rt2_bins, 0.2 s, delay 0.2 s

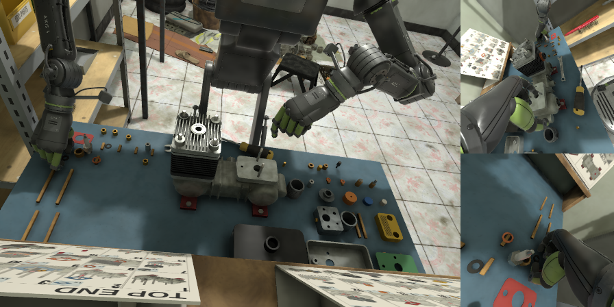R 396 -478 -5, 0 -7 -100, 100 -3 0, 14, tips 17 26 106, 18 67 107, 6 44 74, -10 40 66, -22 39 59. L 370 73 182, -1 0 -100, -31 95 0, 39, tips 15 -10 124, 15 -84 125, 7 -43 74, -10 -40 66, -21 -39 60. Base. Camera 892 -154 662, -66 13 -74, -1 98 18

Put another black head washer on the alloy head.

0 128 128 128 128 128 128 232 129 132 128 129 124 128 128 128 128 128 128 128 128 128 128 128 128 128 128 128 128 151 128 128 128 128 128 128 128 128 128 128 128 128 128 128 128 128 128 128
